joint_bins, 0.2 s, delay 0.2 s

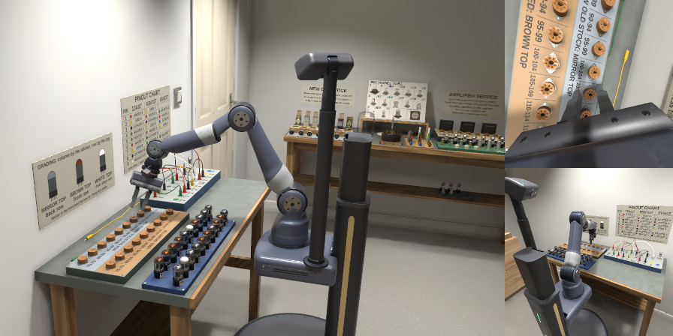R joints -12 37 71 18 54 63, 611 171 100, 25 31 -92, 81 45 37, 29. Torso joints 378. Base. Camera -168 1675 767, 21 -93 -29, -97 -23 3

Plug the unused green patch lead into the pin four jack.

117 146 100 132 139 157 67 128 128 128 128
